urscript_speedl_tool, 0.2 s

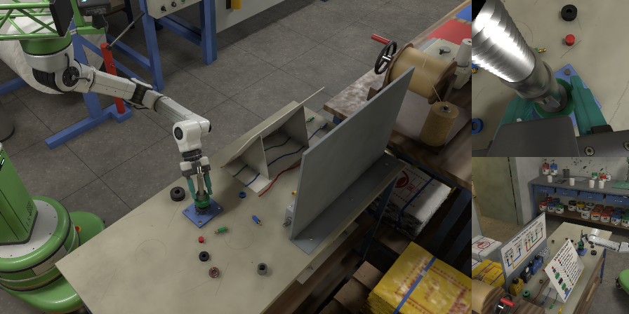R -119 1123 919, 23 74 -63, -94 0 -35, 47. Base. Camera 1231, 0 72 70, 100 0 0

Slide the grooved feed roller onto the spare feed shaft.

speedl(in_tool([0.000, 0.000, 0.000, 0.00, 0.00, 0.00]), a=5)
rq_move(127)
set_base([0.000, 0.000, 0.00])
